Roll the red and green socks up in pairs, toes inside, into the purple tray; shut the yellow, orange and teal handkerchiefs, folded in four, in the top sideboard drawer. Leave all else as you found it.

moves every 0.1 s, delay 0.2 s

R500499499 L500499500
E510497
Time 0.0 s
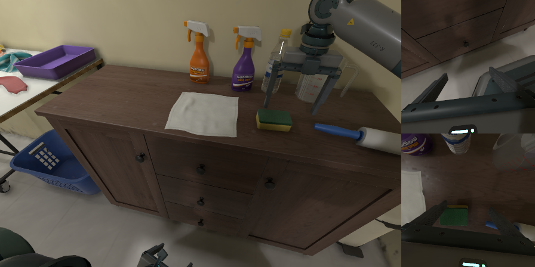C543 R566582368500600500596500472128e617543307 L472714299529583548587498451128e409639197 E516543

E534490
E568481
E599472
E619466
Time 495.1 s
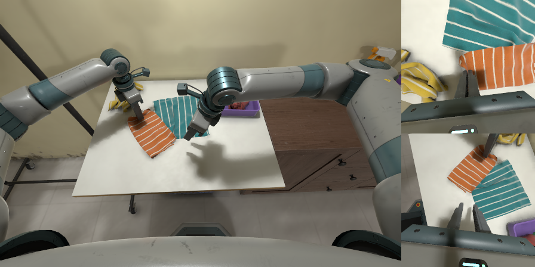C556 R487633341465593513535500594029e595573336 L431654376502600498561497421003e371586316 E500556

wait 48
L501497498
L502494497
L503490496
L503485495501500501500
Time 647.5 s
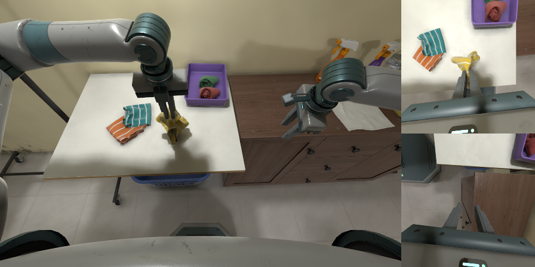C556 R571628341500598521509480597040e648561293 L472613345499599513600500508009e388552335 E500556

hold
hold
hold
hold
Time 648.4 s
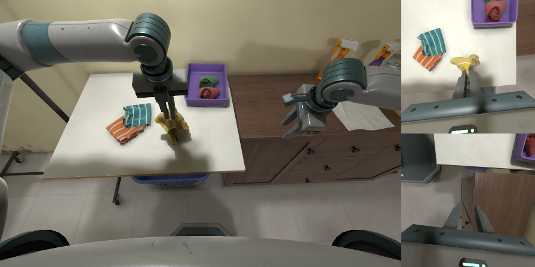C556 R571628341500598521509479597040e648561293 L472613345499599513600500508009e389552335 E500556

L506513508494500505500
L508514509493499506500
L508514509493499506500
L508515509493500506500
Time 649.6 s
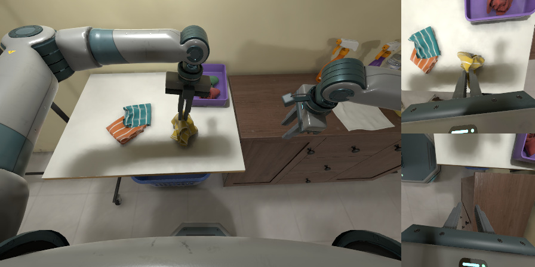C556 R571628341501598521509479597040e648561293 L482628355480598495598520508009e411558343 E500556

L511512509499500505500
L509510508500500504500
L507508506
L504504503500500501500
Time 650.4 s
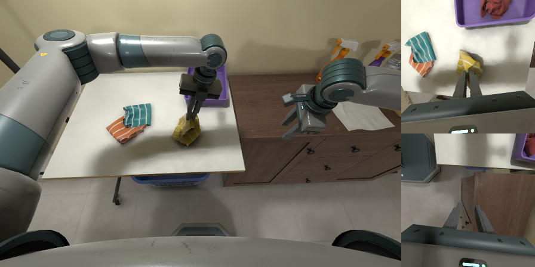C556 R571628341500598521509479597040e648561293 L487633359474596493596527507009e422561345 E500556

L506500500500500501500e511493502
L512501501500500502500e519488503
L516502501500500502500e525491503
L519502502500500502500e529495503
L519503502499500502500
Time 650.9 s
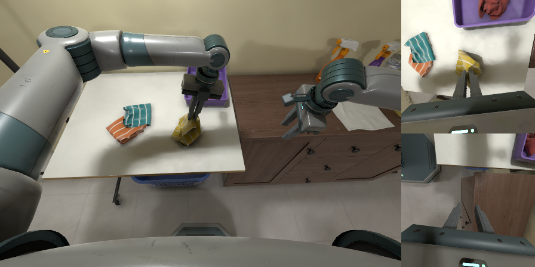C556 R571628341501598521509479597040e648560293 L490634360472596493596528507009e428557346 E500556

L518504502499500502500
L518504502500500502500
L517506501
L517507501501501500500
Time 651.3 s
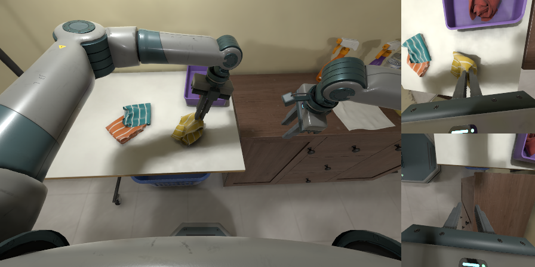C556 R571628341500598521509480597040e648560293 L496635361469595492595531507009e436557346 E500556

L517507501501501499500
L517508502501500498500
L517509502
L516510502501500498500
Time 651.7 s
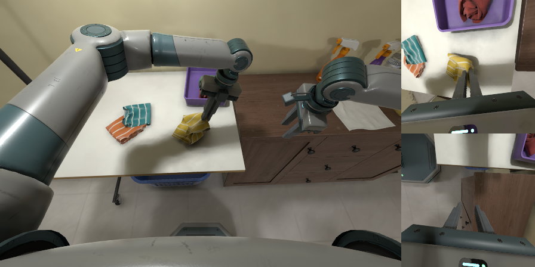C556 R571628341500598521509479597040e648560293 L503637361469595492595532506009e443559346 E500556

L513509501501500498500
L510507500
hold
L502501499500500499500
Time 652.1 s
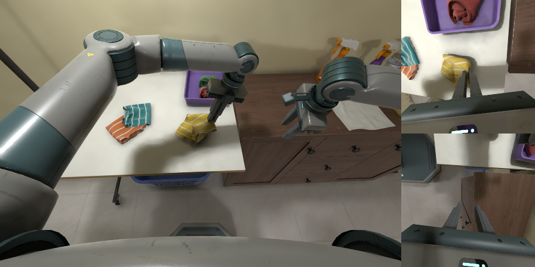C556 R571628341500598521509480597040e648560293 L508641362471595493595530507009e447562345 E500556

hold
hold
hold
hold
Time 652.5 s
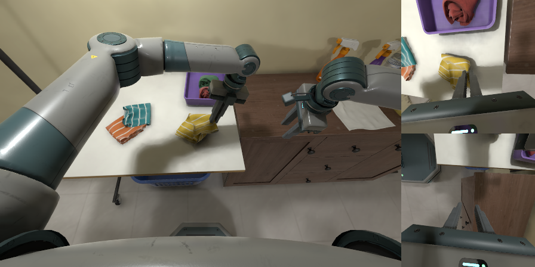C556 R571628341500598521509480597040e648560293 L509642362472596493595529507009e447562345 E500556

hold
R496498500500500502500 L495493499501502499500
R493496502499499505500 L490486499502504498500
R489494504498499508500 L484477499503507496500
R486492506498498510500 L479472498504509495500e467478503
R483491507498498512500 L476468498504510494500e463478502
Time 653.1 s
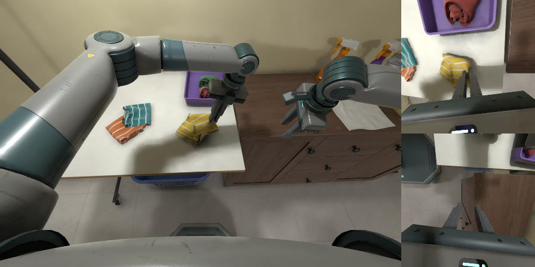C556 R569627341497598520509481598040e648560292 L508639362473596495596527505009e442560346 E500556

R482491507498497512500 L475466498504510494500e459477500
R482492506498497513500 L476466497504511494500
R481492507498497513500 L476466497504511494500
R481492506497498513500 L475466497505514496500
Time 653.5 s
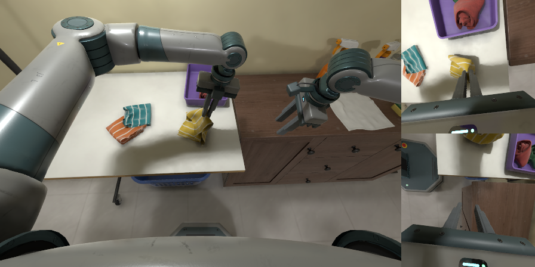C556 R564625344483597517509485598040e649560291 L500629362480598504598520494009e428552346 E500556

R480491507497498512500 L474466497505517497500
R480491507498498512500 L474467496506519498500
R480491507498497513500 L474467496506519499500
R480492506498497513500 L474467496506520499500
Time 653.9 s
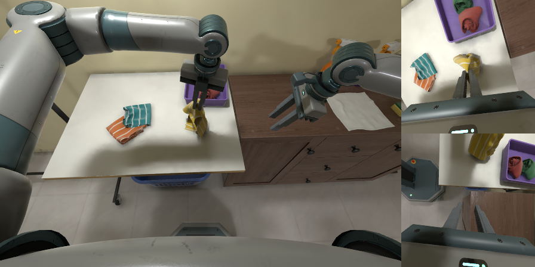C556 R558623347468594513508489599040e649561291 L492617361487598513596516477009e414545344 E500556

R479491506498497513500 L475467496506520499500
R479492506498498513500 L476468496506521499500
R478492507499499513500 L478469496506521499500e466481485
R478492507499499513500 L481469497507520500500
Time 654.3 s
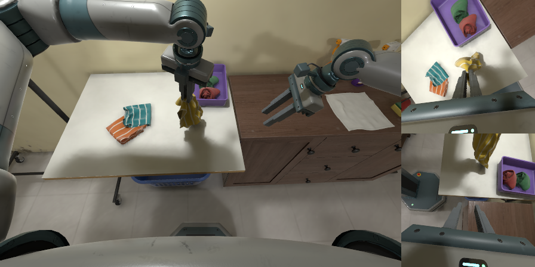C556 R551620349454588509506493600040e649563291 L483606360493597523588517456009e401538340 E500556

R478491507499498513500 L484470498507520502500
R478491506499498513500 L487471499507519505500
R477492507499499513500 L488472500507519507500
R476492507499499513500 L489473501508518508500
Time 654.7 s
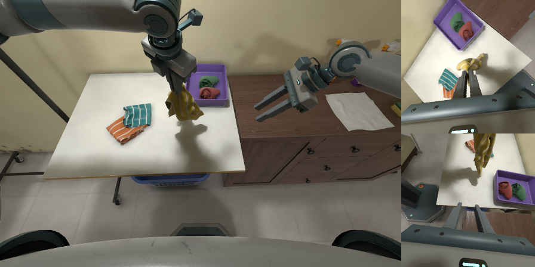C556 R544618352440580506505496600040e648566292 L477596360499595532574522437008e392532335 E500556

R476492507499499513500 L490473501508518508500
R475491506500498513500e493510508 L490474500508518509500
R475491506500498513500e492513508 L491475500508518509500
R475491506499498513500e491514509 L493476500508518509500
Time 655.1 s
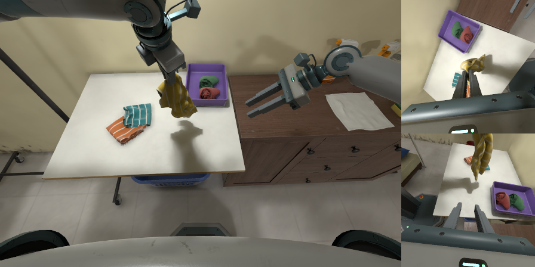C556 R536615355428570504503498600040e646570294 L474586360499591541556535425008e389525332 E500556

R475492507499499512500 L495477501508518508500
R478493505499499511500 L497480500506515507500
R483494504500500508500 L497485500505512506500
R490496501500500505500 L498491500
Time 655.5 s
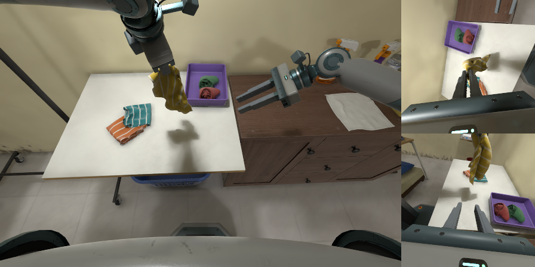C556 R527612357419558501501500600040e643575297 L472578361500587550534547419008e387520329 E500556

R495498500 L499496499
L500498499501501500500
hold
hold
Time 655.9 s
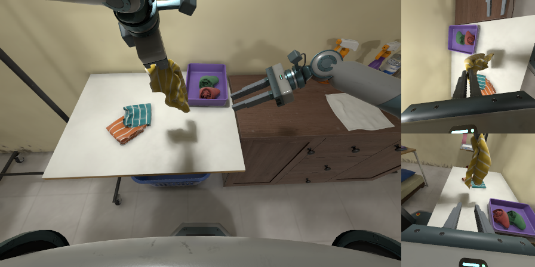C556 R524611358415553501501500600040e642577298 L471575361500585553526551418008e387519329 E500556

hold
hold
hold
hold
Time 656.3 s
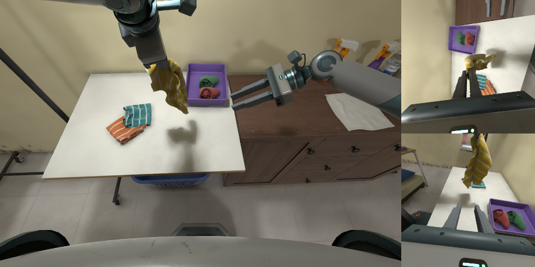C556 R524611358415553501501500600040e642577298 L471575361500585553525551418008e386519329 E500556

hold
hold
hold
hold
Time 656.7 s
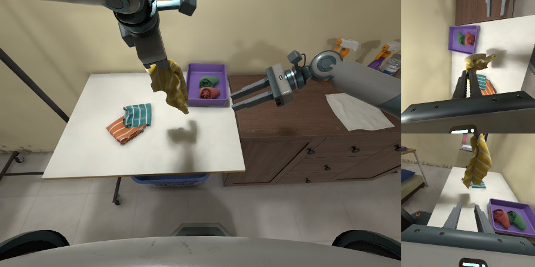C556 R524611358415553501501500600040e642577298 L471575361500585553525551418008e386519329 E500556

hold
hold
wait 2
R498499498500501501500 L499500499499497498500
R497498497501502501500 L499500500498493496500
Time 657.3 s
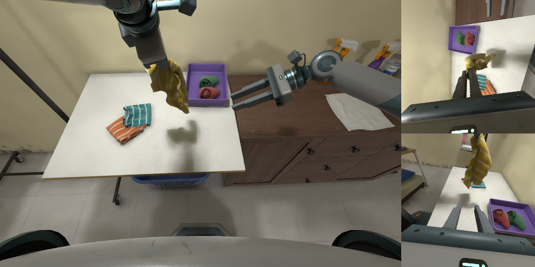C556 R524611358415553501501500600040e642577298 L471575361500585553526551418008e386519329 E500556

R496498496501503502500 L499501500498487494500
R495497495501505502500 L499501501497483492500
R494498495501506503500 L499502501496481491500
R494497495501506503500 L499502501496481490500
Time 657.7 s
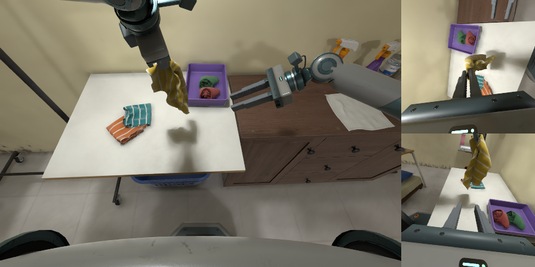C556 R523611357414552504505499600040e643577296 L471576362499586551539547421008e387520329 E500556

R494498495501506503500 L498502501496480490500e502503502
R494497494501506503503 L498502501496480490500
R494497494501506503500 L499502501496480490500
R493497494501506503500 L499502501496480490500
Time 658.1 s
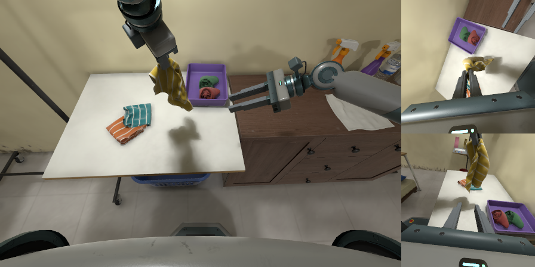C556 R521611356413548512512499599040e645577293 L471577362498589546562537431008e388521330 E500556

R493497495501506503500 L499502502496480491500
R494497495501506504503 L499502502496480491500
R494497494501506504503 L500502502496481490500
R495498494501506503495 L500502501497481490500
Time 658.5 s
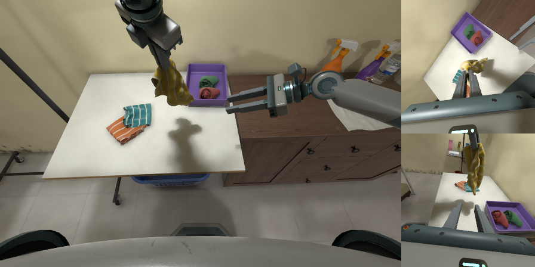C556 R519610355413545518520498598043e646577291 L471578364498591540581526447008e388523331 E500556

R494497494501506503500 L500502501497480490500
R494497494501506503500 L499502502496480490500
R494498494501506503500 L499502502496480491500
R494498494501506503500 L499502502496480491500
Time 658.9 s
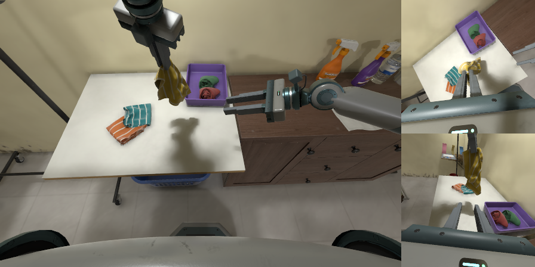C556 R517610353413541526528498596038e647577289 L471579365500594535595511470008e388525331 E500556

R494497495501506503500e501501498 L500502501496480492500e500503500
R494497494501506503500e500504498 L500501502496480492500
R494497494501506503503 L499501502497480492500
R494497493501506503500 L499502502497479491500
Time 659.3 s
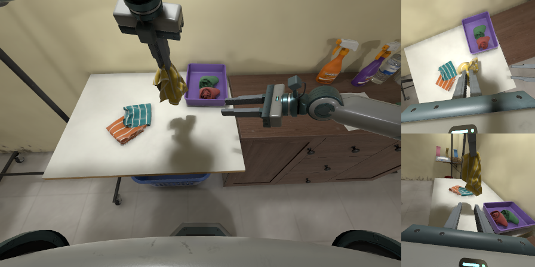C556 R516609352413538532534498594038e648577288 L471580366501595531600502490008e388526331 E500556

R494497494501506503497 L499502502497479491500
R494497494502506503500 L499502502496479491500
R494497494502506503500 L499501502496480492500
R494497494501506504500 L500502502496480492500
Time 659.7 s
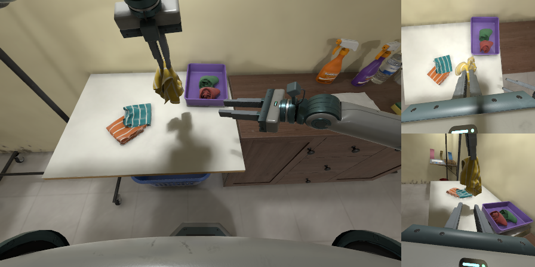C556 R514608350415534539541498591036e647584285 L471581367504596528598492516008e387528331 E500556

R494497494501506504500 L500502502496480492500
R495497495501506503500 L499502502496480492500
R495498495501506503503 L499501503497480492500
R495497495501506503500 L499501503497479492500
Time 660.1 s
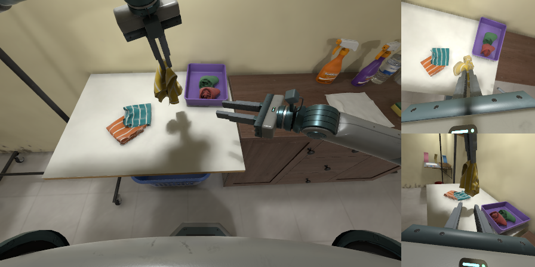C556 R512608348416530545547499588036e645593281 L472582368507597524590484540008e386530331 E500556

R494498494501506503496 L499502503496479492500
R495497494502506503500 L499502502496480492500e495504498
R496498495501506503500 L499501502497483493500
R497497496501505502500 L499500501498487494500
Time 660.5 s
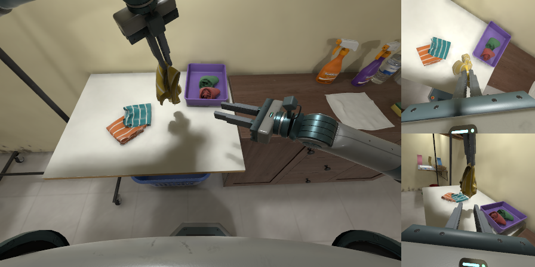C556 R511607346419527552553500584035e642602278 L471582369510597521575478562008e384532331 E500556

R498498498
hold
L500499500500499500500
hold
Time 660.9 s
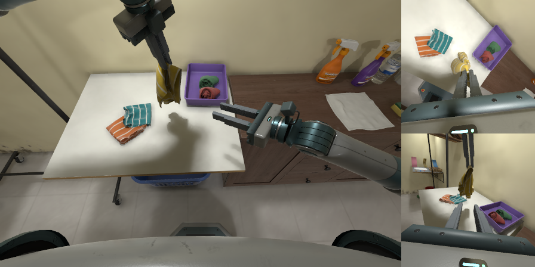C556 R510606346421525555557500582035e640607276 L471583370513597521567476571008e383532330 E500556

L500499499
hold
hold
hold
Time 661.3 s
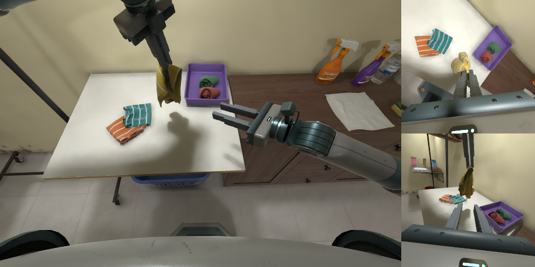C556 R510606346421525555557500582035e640607276 L472583370512597521566476571008e383532330 E500556

R500500498
hold
hold
hold
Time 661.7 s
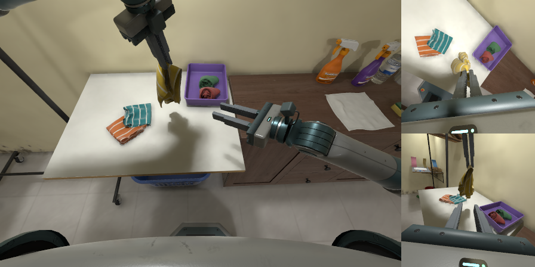C556 R510607346421525555557500582035e640607275 L472583370512597521566476571008e383532330 E500556

R499499499
hold
hold
hold
hold
